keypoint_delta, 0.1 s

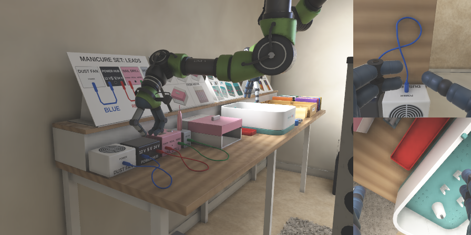R 407 151 1492, -3 100 4, -10 -5 99, 126, tips 0 -75 146, 12 74 147, -12 74 147. L -86 206 835, 1 100 -10, -63 -7 -77, 22, tips 0 20 129, 12 -19 131, -12 -19 131. Base. Camera 355, 0 17 98, 100 0 0

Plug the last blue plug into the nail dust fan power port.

done
